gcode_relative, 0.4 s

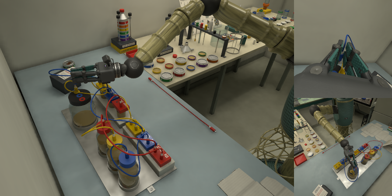R 1114 -140 258, 99 14 -1, 14 -99 1, 11. Camera 929 621 737, -10 -77 -63, -99 12 1

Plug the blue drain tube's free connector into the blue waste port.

G91 G1 X-5.7 Y5.2 Z-16.0 A0.2 B0.0 C1.2 S0.4
